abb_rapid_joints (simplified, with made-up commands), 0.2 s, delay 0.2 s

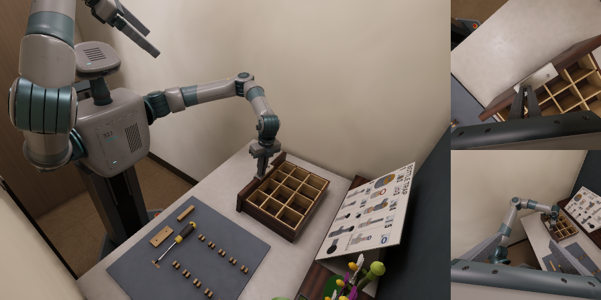R joints 129 7 -34 97 114 -99 -116, 276 90 677, 18 67 -72, 84 -48 -24, 128. L joints 106 53 -107 101 -82 84 -164, 603 343 123, 0 0 -100, 51 86 0, 8. Torso joints 671. Base. Camera 914 -410 849, -45 66 -60, 81 58 3
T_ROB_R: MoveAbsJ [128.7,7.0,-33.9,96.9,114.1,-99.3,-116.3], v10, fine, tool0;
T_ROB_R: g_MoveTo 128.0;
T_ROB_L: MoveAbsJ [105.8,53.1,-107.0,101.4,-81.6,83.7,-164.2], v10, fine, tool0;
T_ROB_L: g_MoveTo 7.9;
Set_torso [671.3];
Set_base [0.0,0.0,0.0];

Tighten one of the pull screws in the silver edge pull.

T_ROB_R: MoveAbsJ [128.6,7.0,-33.9,97.0,114.1,-99.2,-116.2], v10, fine, tool0;
T_ROB_L: MoveAbsJ [106.6,52.8,-108.4,101.4,-81.4,83.2,-120.2], v30, fine, tool0;
T_ROB_L: g_MoveTo 22.9;
